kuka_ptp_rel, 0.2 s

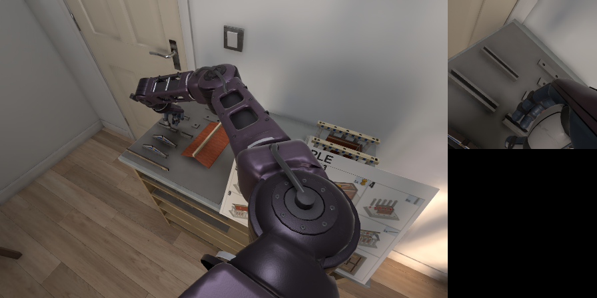R joints 83 47 -106 58 68 -74 105, 569 -417 95, 0 17 -99, 9 -98 -16, 17, tips 13 24 105, 20 54 105, 5 54 105, -8 34 55, -18 33 50. Torso joints 748. Base. Head -56 50. Camera 94 -67 615, 36 -53 -77, -83 -56 0

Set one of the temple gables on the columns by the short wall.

PTP_REL {A1 -2.08, A2 -8.26, A3 -1.42, A4 -8.19, A5 -3.00, A6 -0.30, A7 1.51}
GRIP(16.9)
